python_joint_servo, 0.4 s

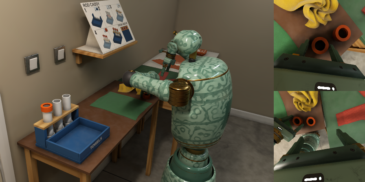R joints 42 72 -2 141 -150 151 172, 358 -338 175, 19 1 -98, 1 -100 -1, 110. L joints 100 -11 -106 91 78 -66 78, 432 -204 21, 31 -40 -86, -80 -60 -1, 67. Torso joints 242. Base. Camera -163 1321 805, 37 -83 -42, -90 -43 7
right.servo_j([0.725, 1.251, -0.032, 2.464, -2.617, 2.631, 3.006])
right.gripper.move(0.110)
left.servo_j([1.745, -0.187, -1.855, 1.581, 1.367, -1.158, 1.369])
left.gripper.move(0.067)
torso.move(0.242)
base.move(0.000, 0.000, 0.000)

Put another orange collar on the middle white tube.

left.servo_j([1.737, -0.188, -1.859, 1.576, 1.357, -1.153, 1.368])
